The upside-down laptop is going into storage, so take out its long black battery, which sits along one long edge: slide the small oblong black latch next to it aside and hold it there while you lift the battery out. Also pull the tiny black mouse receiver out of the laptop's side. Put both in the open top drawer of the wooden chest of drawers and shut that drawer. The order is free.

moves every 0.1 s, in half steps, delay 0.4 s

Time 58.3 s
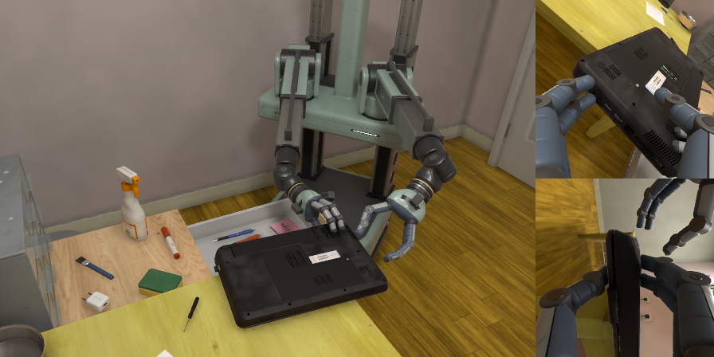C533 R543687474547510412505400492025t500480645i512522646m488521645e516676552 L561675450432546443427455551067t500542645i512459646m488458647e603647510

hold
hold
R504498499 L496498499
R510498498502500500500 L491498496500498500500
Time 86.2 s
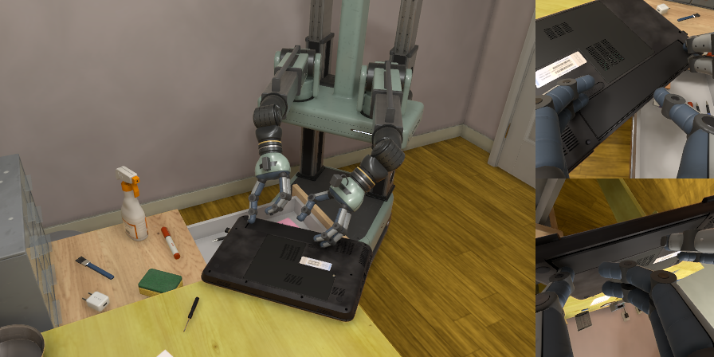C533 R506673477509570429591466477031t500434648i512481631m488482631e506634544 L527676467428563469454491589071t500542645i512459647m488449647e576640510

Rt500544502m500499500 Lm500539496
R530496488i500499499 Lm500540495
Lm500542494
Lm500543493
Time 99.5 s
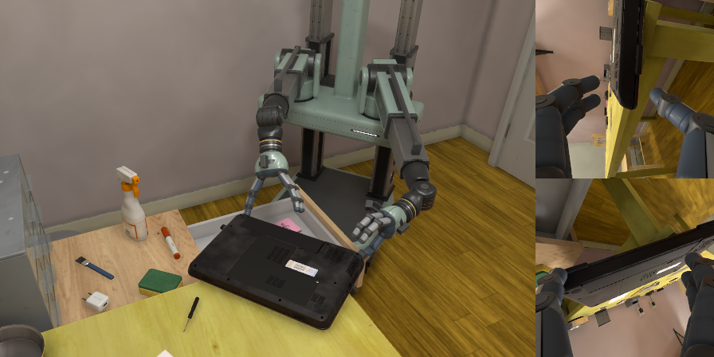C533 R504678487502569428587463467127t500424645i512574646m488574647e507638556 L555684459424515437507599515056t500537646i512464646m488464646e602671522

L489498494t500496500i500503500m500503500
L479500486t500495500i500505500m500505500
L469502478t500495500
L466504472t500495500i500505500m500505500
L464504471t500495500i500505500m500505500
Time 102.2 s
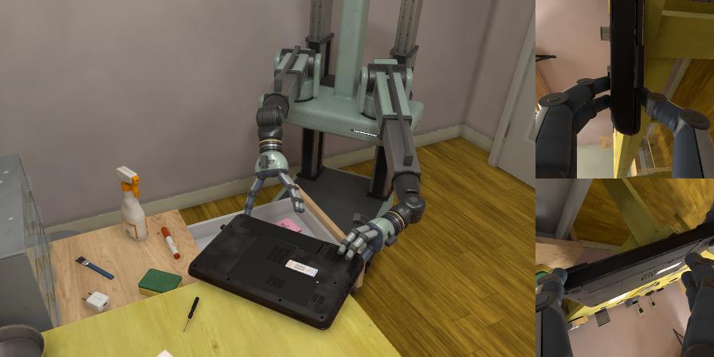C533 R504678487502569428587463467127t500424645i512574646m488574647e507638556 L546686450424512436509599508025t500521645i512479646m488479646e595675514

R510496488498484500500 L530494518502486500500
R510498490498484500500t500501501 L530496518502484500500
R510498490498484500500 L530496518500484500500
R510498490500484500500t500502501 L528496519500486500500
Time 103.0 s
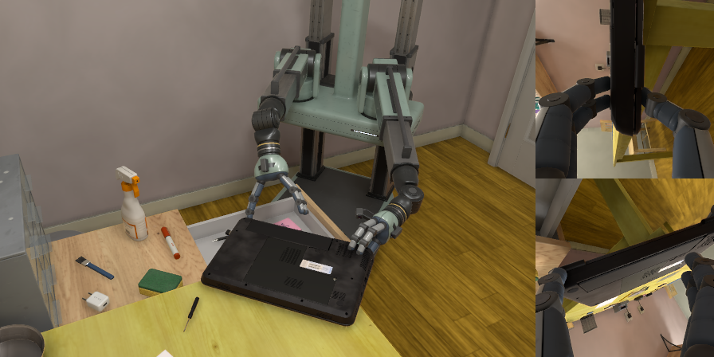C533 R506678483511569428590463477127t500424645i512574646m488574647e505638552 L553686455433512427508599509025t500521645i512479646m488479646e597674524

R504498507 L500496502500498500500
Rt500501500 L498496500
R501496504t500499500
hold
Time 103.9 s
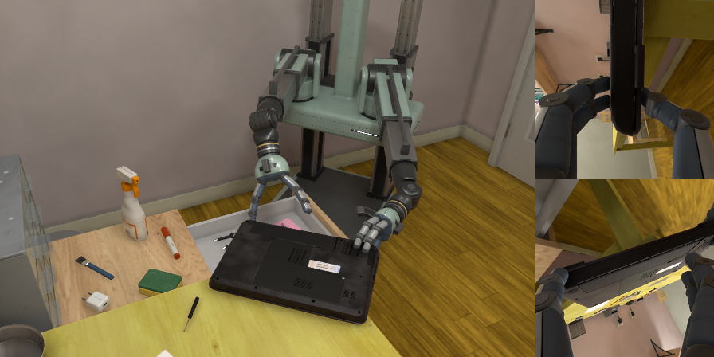C533 R508678483516569430591463484127t500425646i512574646m488574647e504638551 L556686456437512423507599509025t500521645i512479646m488479646e597674528

hold
L496494501
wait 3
R498486502 Lt500479492i500516495m500516495
R499474504 Lt500499500i500501500m500501500
R501460506 Lt500502500i500498500m500498500
R502454508 Lt500503500i500496500m500496500
R503452505 Lt500509499i500489500m500489500
R502456500 L500498502t500520499i500481500m500481500
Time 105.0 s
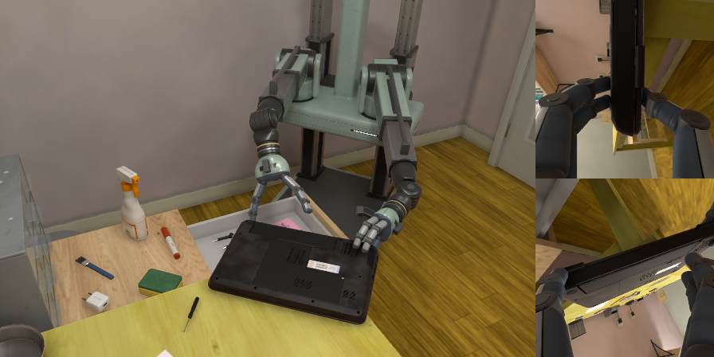C533 R509678483516569430591463484127t500425646i512574646m488574647e504638551 L556686456437512423507599510025t500521645i512479646m488479646e596674528

R500466490498500498500 L503500505t500520499
R498478482 L508498509t500511500i500489500m500489500
R499490474498500500500 L516496519t500502500
R498494468496502501500 L524494530
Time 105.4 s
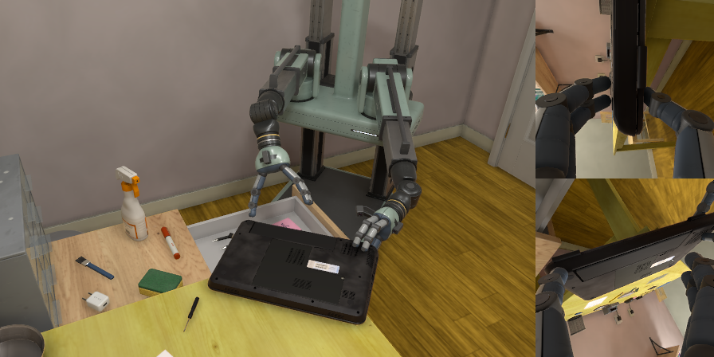C533 R509672484516569429591463484127t500425646i512574646m488574647e504633552 L556686456437512423508599510034t500527646i512475646m488475646e596674528

R499498464 L530490539502500502500
R497500464 L531488543507500503500
R498502468496500501500 L522480540518500511500
R496502472 L509470533530498518500
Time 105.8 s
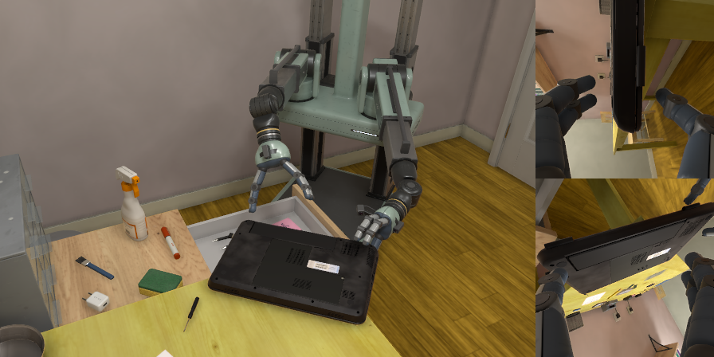C533 R509668482516569429591462484127t500425646i512574646m488574647e504630550 L556686457437512423508599510067t500544645i512460646m488460646e597673529

R498500482 L491458524549496529500
L479452516562494536500
L470446512569494541500
L469446510574494544500
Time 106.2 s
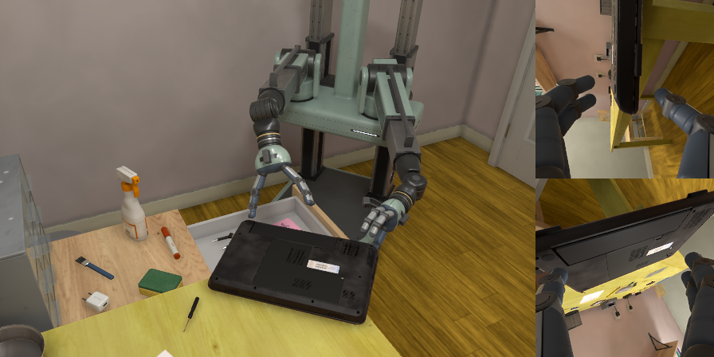C533 R508667476515568428591462484127t500425646i512574646m488574647e504630544 L561685463437513423507599512066t500543645i512459646m488459646e601671535

L467446509576494544500
L464450505576492542500
L463458499573490536500
L460468494571490529500
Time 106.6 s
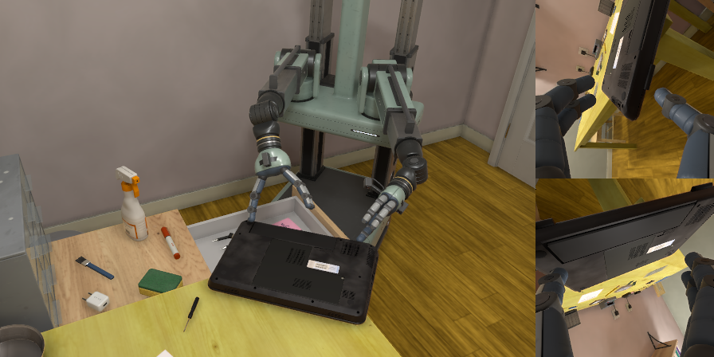C533 R508668473515567427591462485127t500425646i512574646m488574647e504631542 L559678467435525428488590542066t500543645i512459646m488459646e600660536

L459478488569490521500
L458484484566488515500
L457490480566488513500
L455490478566488511500
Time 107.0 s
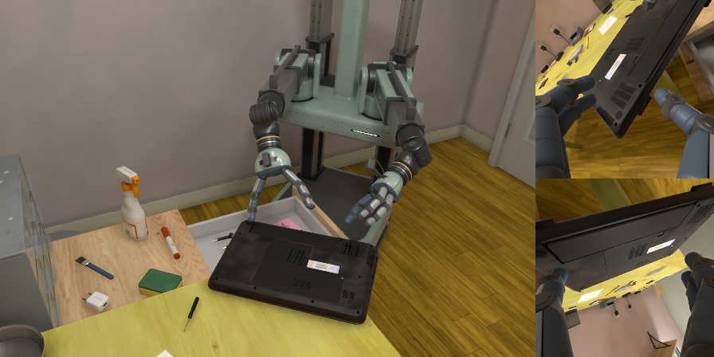C533 R508668473515567427591462485127t500425646i512574646m488574647e504631542 L553670469430537439468560573066t500543645i512459646m488459646e598648531

L457494478563490510500
L459496480557490509500
L465504480544492507500
L470510484530494506500
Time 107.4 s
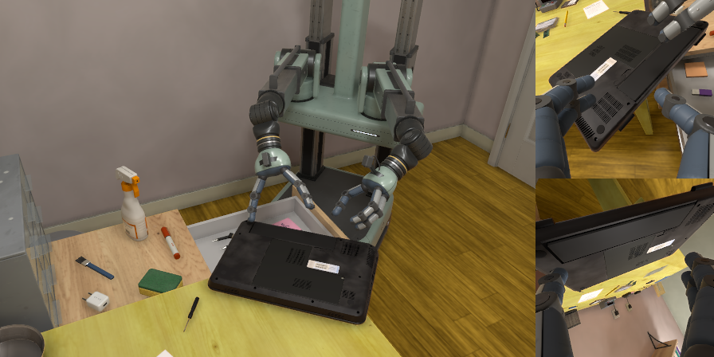C533 R508668473515567427591462485127t500425646i512574646m488574647e504631542 L547668466429551451458525587066t500543645i512459646m488459646e593639521

L477514486517498503500
L484514489
hold
L495504497
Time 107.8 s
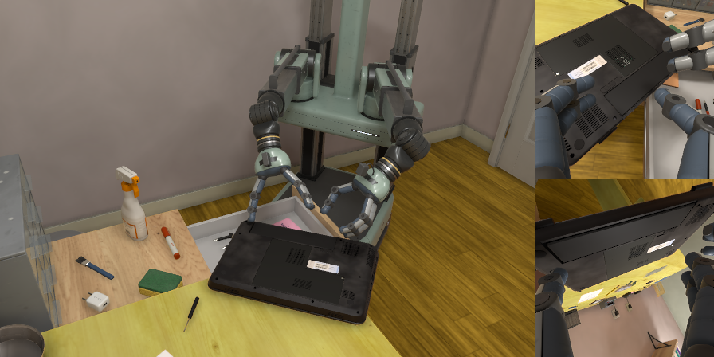C533 R508668473515567427591462485127t500425646i512574646m488574647e504631542 L541668464429560465453496588066t500543645i512459646m488459646e587634509

hold
hold
hold
hold
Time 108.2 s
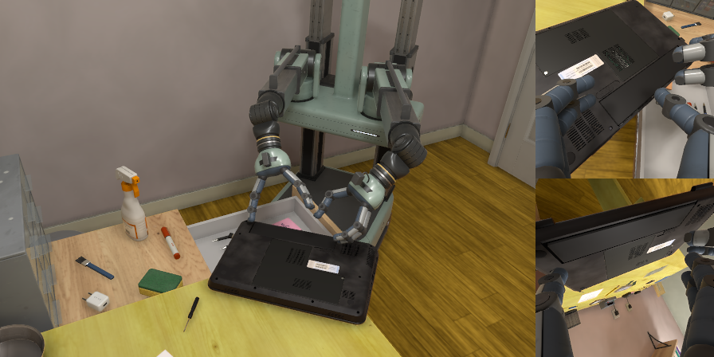C533 R508668473515567427591462485127t500425646i512574646m488574647e504631542 L537670461428562470452486587066t500543645i512459646m488459646e585635504

hold
L502498502
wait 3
L500498500
hold
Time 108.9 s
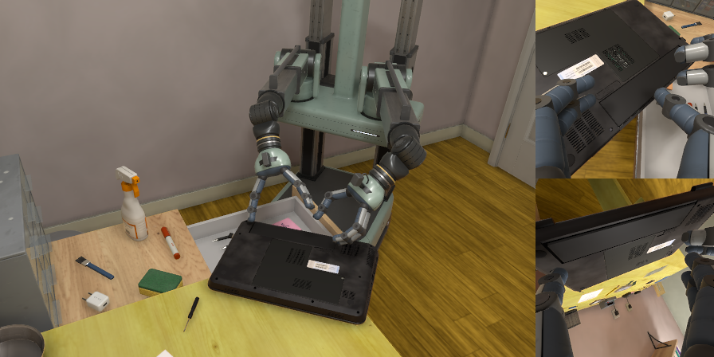C533 R508668473515567427591462485127t500425646i512574646m488574647e504631542 L537671461428562470452486587066t500543645i512459646m488459646e584635504

hold
Ri500492501m500493501
Ri500479505m500480505
Ri500470506m500470506
Ri500470504m500470504
Ri500470501m500470501
Ri500470498m500470498
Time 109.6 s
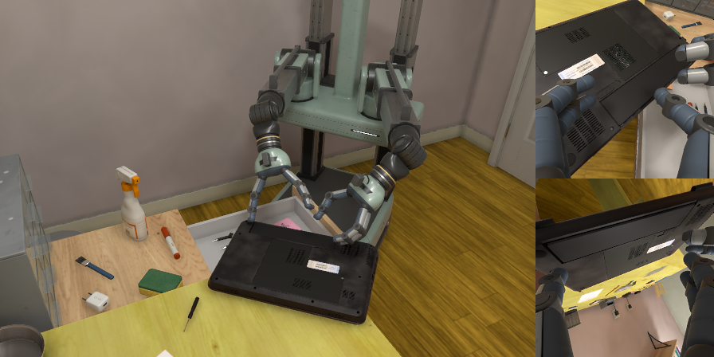C533 R508668473515567427591462485127t500425646i512570647m488570647e504631542 L537671461428562470452486587066t500543645i512459646m488459646e585635504

Ri500471495m500471495
Ri500478495m500477495
hold
Ri500494498
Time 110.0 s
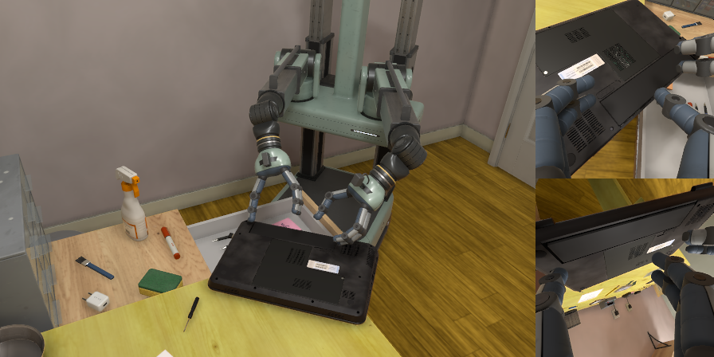C533 R508668473515567427591462485093t500425646i512535652m488535652e504631542 L537671461428562470452486587066t500543645i512459646m488459646e585635504

hold
hold
R498506500 L496504501
R498514500 L492512502
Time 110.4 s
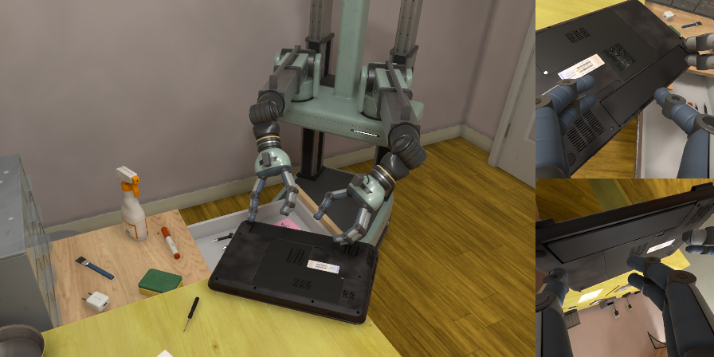C533 R508668473515567427591462485068t500425645i512510647m488510647e504631542 L537671461428562470452486587066t500543645i512459646m488459646e585635504

R498520498 L488520502
R498520498 L490522502
R498520500 L490522502
R500518500 L491520504
R504514501 L487516505
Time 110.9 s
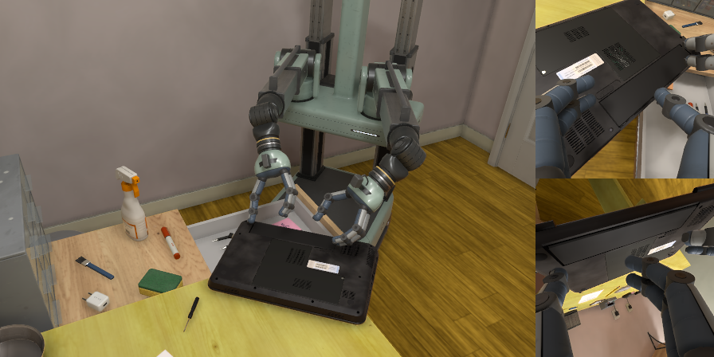C533 R508669473515567427591462485067t500425646i512508647m488508647e503631542 L536672461428562470452486587066t500543645i512459646m488459646e584636504

R508512498 L483512507
R512512498 L477514509
R515512495 L474514511m500501501
R517512494 L474514511
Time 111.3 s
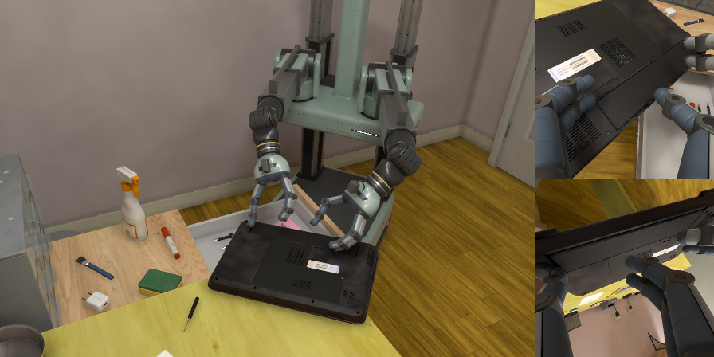C533 R508672473515566427592463485067t500425646i512508647m488508647e503634542 L535676461428562470452486587066t500543645i512459646m488459646e583639504

R517512494 L470514512
R515510495 L468516513m500504501
L468518513
R507510496 L471518510m500508502
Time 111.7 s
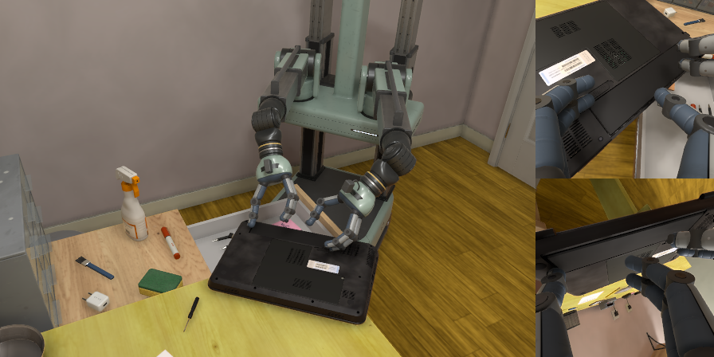C533 R509672473514567427592465485070t500422644i512508647m488508647e505635542 L532676462428562469451488587067t500543645i512459646m488457646e581640506

Lm500511502
Lm500514502
Lm500516502
Lm500518502
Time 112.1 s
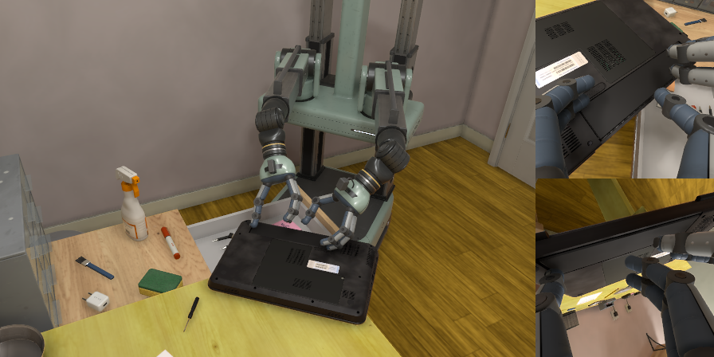C533 R511672472513567427592465485070t500421644i512508647m488508647e507635541 L530676464429563467450489586070t500542645i512459646m488451645e578640508

Lm500520502
Rt500508503i500497499m500496498 Lm500522502
R505506495t500522507i500488495m500487494 Lm500523501
Rt500539509i500478489m500478488 Lm500525501
R509506494t500553507i500474484m500474484 Lm500526500
R515504493t500551505m500482488 Lm500527499
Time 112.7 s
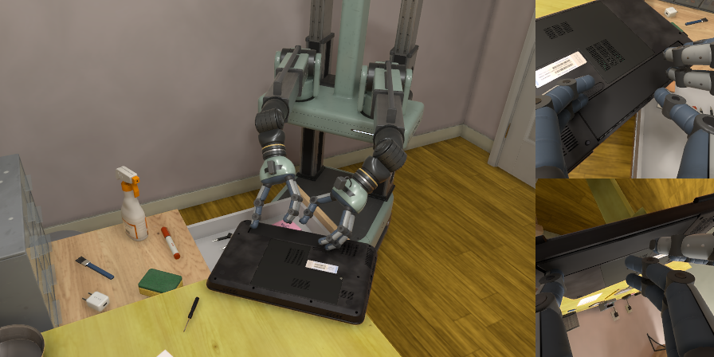C533 R511673472514567427592464485071t500421644i512508647m488508647e506635541 L529676464430563466450490586071t500542645i512459646m488450646e577640509

R522500489t500548503i500492494m500492495 L480518504m500529499
R530496488t500545502i500500501m500500501 L480518504m500530498
R532494487i500503503m500502503 L481518506m500533498
R532492487t500542502 L483518506m500536497
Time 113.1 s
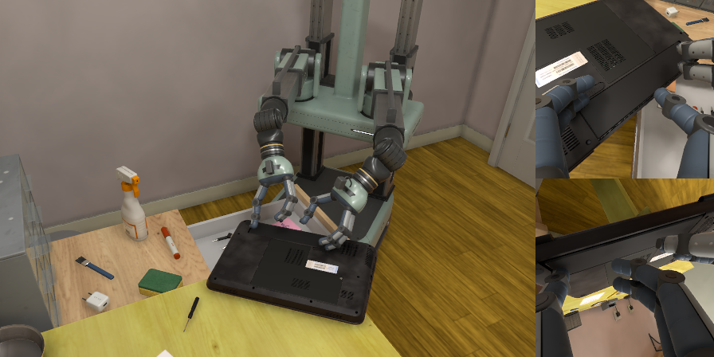C533 R509673473512567427592465483044t500429647i512490638m488489637e506635542 L529676464430563466449491586070t500542645i512459646m488451647e577640509

R532492487i500501501m500500501 L485518505m500538496
L487518505m500539495
Rm500499499 Lm500540494
Lm500541494
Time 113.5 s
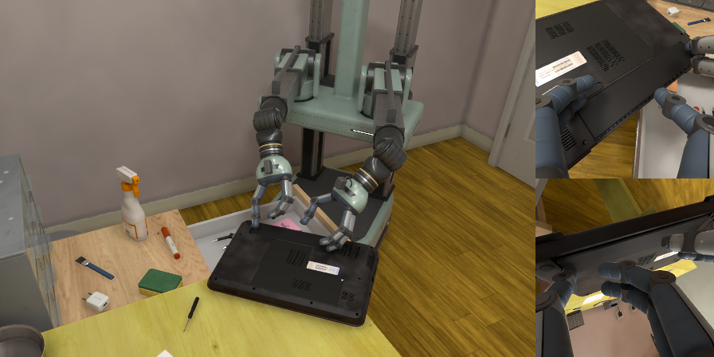C533 R508673473511568428592466482030t500436648i512483633m488482633e506635542 L530676464431563465449491586071t500542645i512459646m488449647e577640509

R531498490m500500499 Lm500541493
Lm500542493
Lm500543492
Rm500501501 Lm500544491
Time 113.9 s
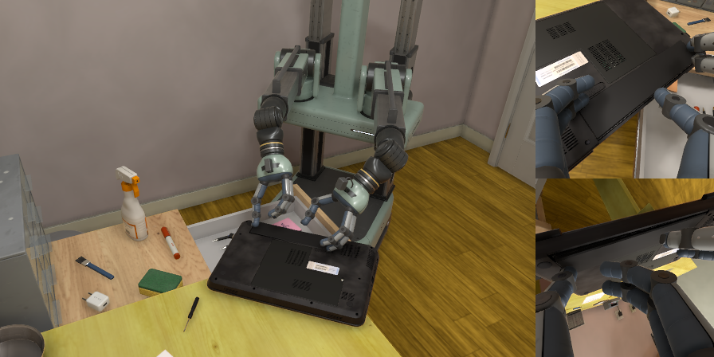C533 R508672473511568428592466482031t500435649i512484634m488482634e506634541 L530676463430563465449491586070t500542645i512459646m488451647e578640509

Rt500540503i500501501m500502502 Lm500544491
R530498488t500531503i500504503m500505504 Lm500544490
R530496488t500523504i500508505m500508506 Lm500545490
R530494488497494495500t500515503i500511506m500511506
R529492490t500508503i500513507m500512507 Lm500545489
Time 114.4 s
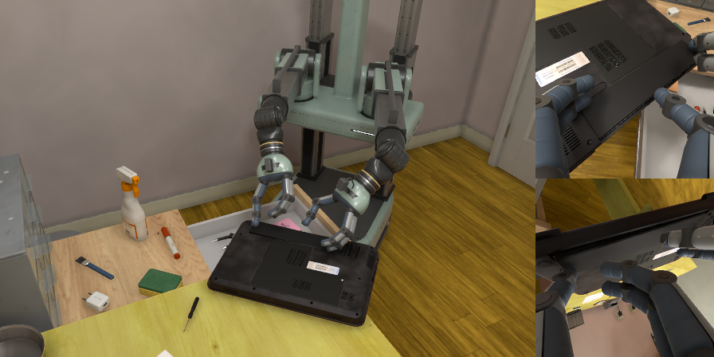C533 R508672473511568428592466482031t500435649i512484634m488482633e506633541 L530676463430562465450491586069t500542645i512459646m488453647e578640508

R525490491497494496500t500508502i500511505m500510505
R519490494t500508503i500508504m500508504 L482516514
R515488495500496498500t500510504i500505502m500505502
R515488495t500513506i500503502m500504502
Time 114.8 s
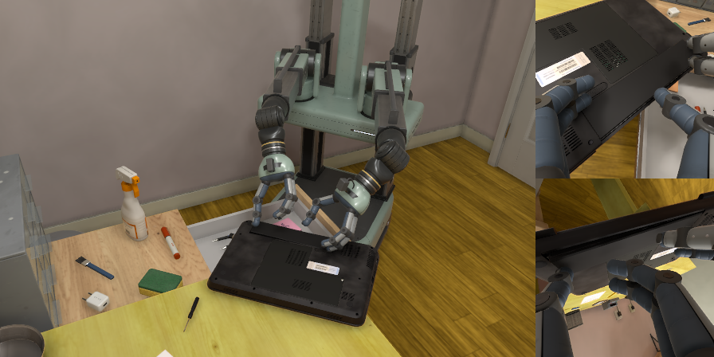C533 R510671472511568428592466482045t500430647i512492639m488491639e507633541 L530676463430562465450491586069t500542645i512459646m488454647e578640508

R515486495500496498500t500514506i500502501m500503501 L480514510m500533491
R515486495t500515507i500502501 Lm500529492
R518484496498496498500t500516507 Lm500526494
R516486497m500501500 Lm500523495
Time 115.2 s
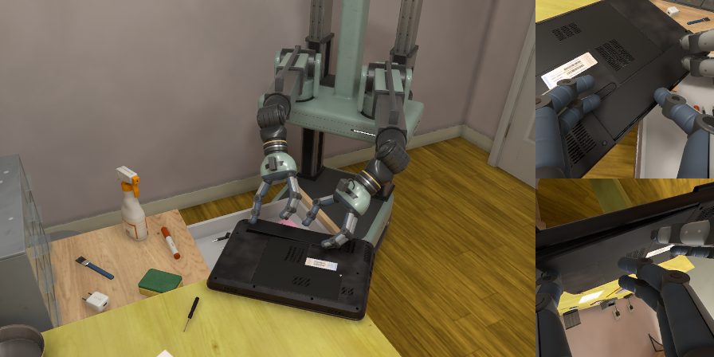C533 R511670472511568428593466483067t500418642i512501644m488500644e508632541 L531677463430563466450490586062t500542645i512459646m488466645e578640508

R516488497t500516507 Lm500521497
R514494497500498498500i500501500 Lm500520498
Lm500518499
Lm500516499
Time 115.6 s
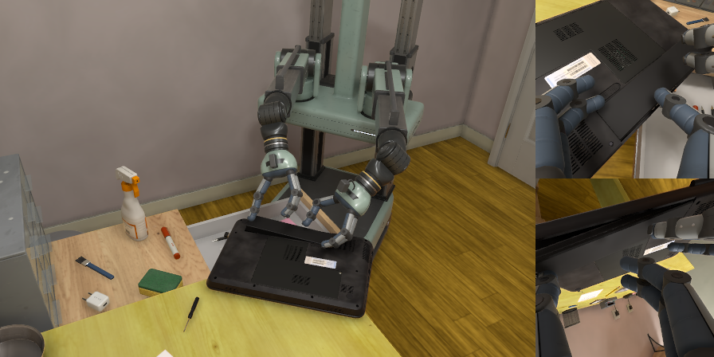C533 R511668472511568428593467483071t500415641i512503645m488502645e508630541 L531677463430563467450489586061t500543645i512459646m488470644e578641508

R513500495 Lm500515500
Rt500515507 Lm500513500
Rm500501501 Lm500511501
Lm500510501
Lm500508501
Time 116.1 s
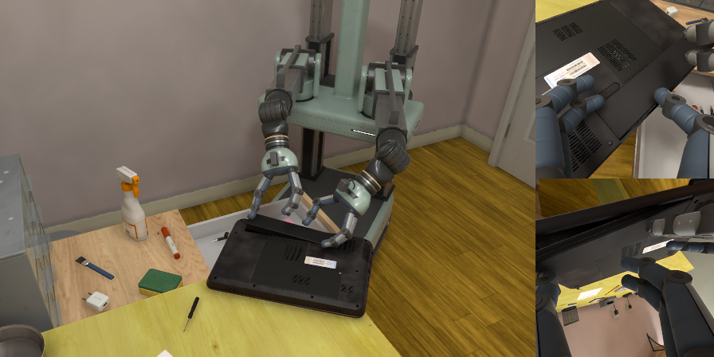C533 R511667472510569428593468483071t500415641i512504645m488503645e508629541 L531677463430563467450489586061t500543645i512459646m488469645e579641508

Lm500507501
Lm500505501
Lm500504501
Lm500503502
Lm500501502
Lm500500502
Lm500499502
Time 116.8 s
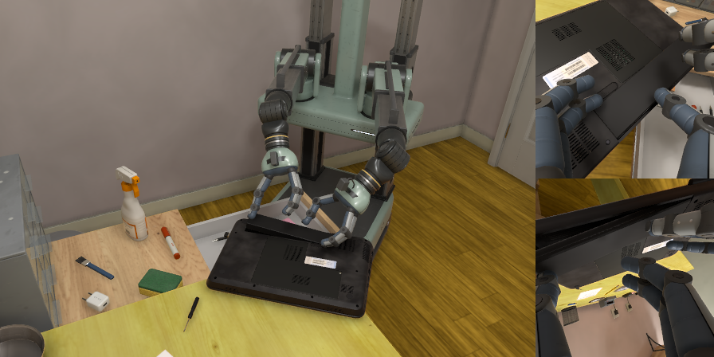C533 R511667472510569428593468483072t500415640i512504645m488504645e508629540 L530677464430563467450489586063t500543645i512459646m488467646e578640508

Lm500498503
Lm500497503
Lm500496503
Lm500495503
Lm500496502
hold
Lm500496502
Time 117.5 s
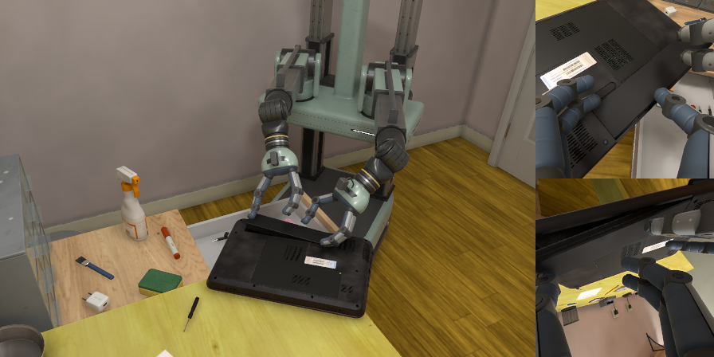C533 R511667472511568428593468483072t500415641i512504645m488504645e508629540 L530676464430563467450489586064t500543645i512459646m488464646e578640509

Lm500495502
hold
Lm500495502
Lm500494502
hold
Lm500494502
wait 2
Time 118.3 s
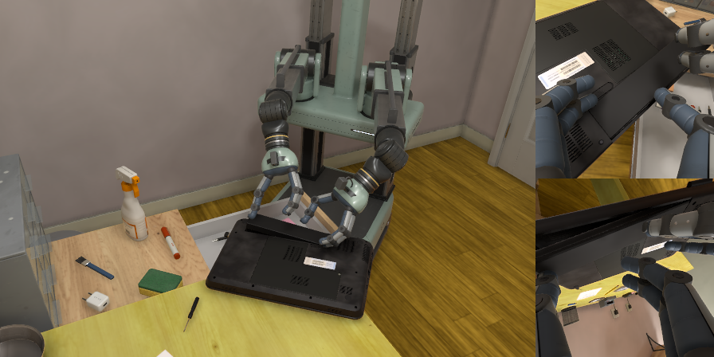C533 R511667472511568428593468483072t500415641i512504645m488504645e509629540 L530676465429563467450489586065t500543645i512459646m488461646e578640509

R509500496 L494518499
R507500496 L500516498m500498502
R504500497 L508514498
R500498498 L512514498
R498498498 L512514498m500498501
L510514498
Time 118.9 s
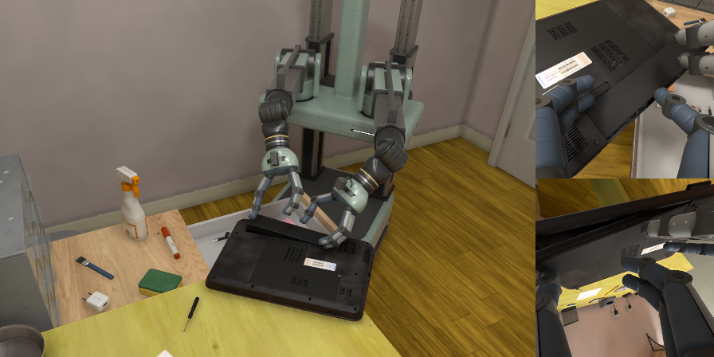C533 R511667472511568428593468483071t500416641i512504645m488504645e509629540 L529676465429563467450489586067t500543645i512459646m488457647e578640509

hold
hold
hold
Lm500498500
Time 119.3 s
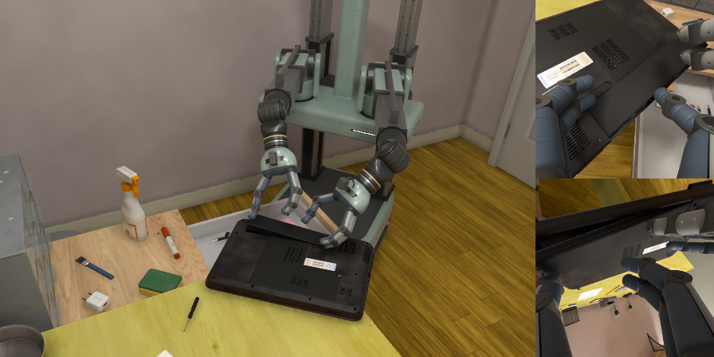C533 R511667473511568428593467483068t500420643i512504645m488504645e508629541 L530676464428562468452489587066t500543645i512459646m488459648e579640508

hold
hold
L500498500t500504500i500496500m500494500
L498482500m500493500
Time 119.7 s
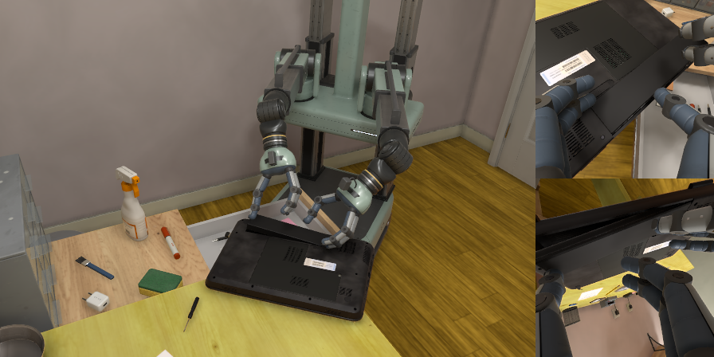C533 R510667473511569428593467483067t500421643i512504645m488504645e507629541 L531676464428562468452489587066t500543645i512459646m488459647e580640508

L494470501m500493500
L486464501500504502500m500495500
R506496499t500508503 L469478508486524503500m500500499
Rt500506501i500497500m500497499 L452496514471546506500m500502500
Rt500507500i500496500m500496499 L438510518461564508500m500503500
Rt500510498i500500502m500500501 L435516521457568509500
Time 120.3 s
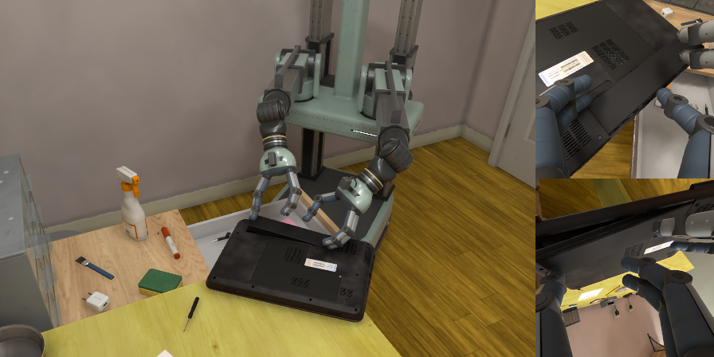C533 R510667472511569428593467483065t500423645i512504645m488504645e507629541 L531674464428562469452487587074t500546645i512456646m488453647e580639507

Rt500510498 L441526520467550507500
Rt500511498 L452532516480528504500m500501500
Rt500512499 L470528512
Rt500511499
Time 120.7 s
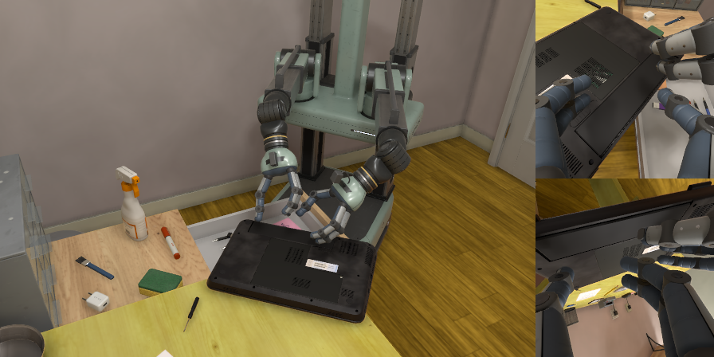C533 R511667472512568428593467484055t500432647i512503645m488503645e508629540 L526672466423559475466495594075t500546645i512456646m488453646e577639504

Rt500509500
Rt500507500
Rt500506500 L498498500
Rt500505500
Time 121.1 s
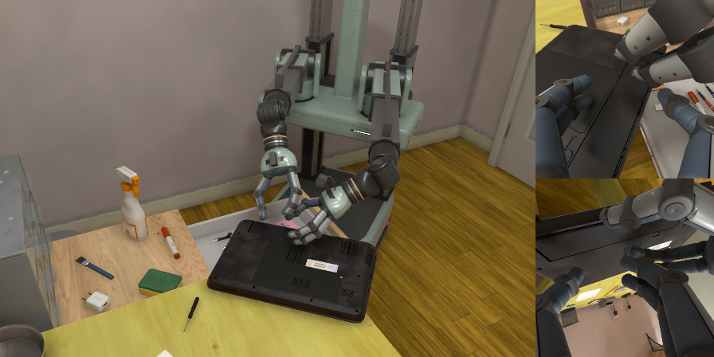C533 R511667472512568428593467484040t500446645i512503646m488503646e508629541 L516677469416553487492511599074t500546645i512456646m488454647e573646501

Rt500505500
Rt500505500
Rt500505500
Rt500505500 Lt500498500i500502500m500501500
